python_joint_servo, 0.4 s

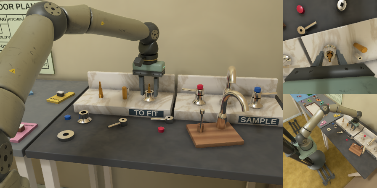R joints -11 61 -54 68 48 73 147, 668 -170 70, 0 0 -100, 13 99 0, 42. Torso joints 474. Base. Camera -247 -346 460, 90 20 -39, 21 -98 -3
arm.servo_j([-0.196, 1.059, -0.948, 1.182, 0.832, 1.282, 2.567])
arm.gripper.move(0.042)
torso.move(0.474)
base.move(0.000, 0.000, 0.000)

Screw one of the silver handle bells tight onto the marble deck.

arm.servo_j([-0.138, 1.000, -0.800, 1.183, 0.695, 1.226, 1.850])
